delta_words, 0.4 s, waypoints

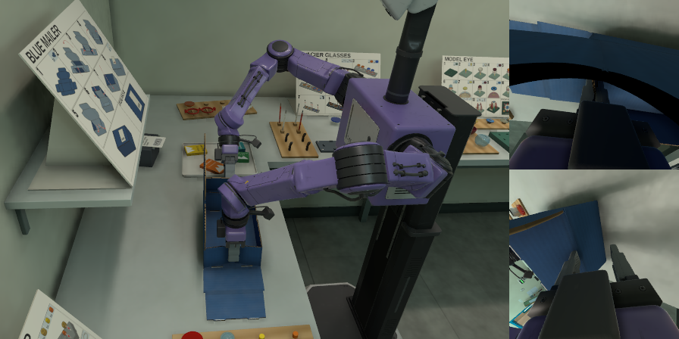R -23 756 1064, 7 79 -61, -7 61 79, 59. L 3 806 810, 1 100 2, -9 -2 100, 7. Base. Camera 1661, 4 54 84, 100 -8 0

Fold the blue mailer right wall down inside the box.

R right 3 up 3 near 23 tipaway 4 tipleft 1 open 1 L down 6 near 1 tipnear 1 close 6 B500500501
